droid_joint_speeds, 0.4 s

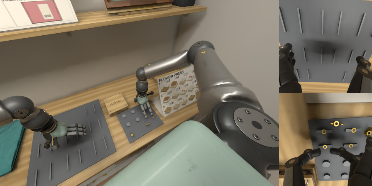R joints 93 51 -121 104 -61 -5 -36, 476 -304 31, 0 0 -100, -100 5 0, 20, tips 0 -20 128, 23 102 129, 0 18 130, -23 99 133. L joints 100 36 -117 108 -68 1 64, 491 184 106, 0 1 -100, 12 99 1, 126, tips 0 92 134, 23 -90 136, 0 -90 136, -23 -90 137. Torso joints 771. Base. Head -34 49. Camera 120 -45 695, 54 -37 -75, -56 -83 0

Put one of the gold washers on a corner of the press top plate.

[-0.07, -0.03, -0.01, -0.06, 0.06, -0.03, -0.03, 0.84, 0.000, 0.000, 0.000, 0.000, 0.000, 0.000, 0.000, 0.000, 0.000, 0.000, 0.000, 0.000, 0.00, 0.00, 0.00, 0.00, 0.00, 0.00, 0.00, 0.00, 0.000, 0.000, 0.000, 0.000, 0.000, 0.000, 0.000, 0.000, 0.000, 0.000, 0.000, 0.000, 0.000, 0.000, 0.000, 0.000, 0.00, 0.00]
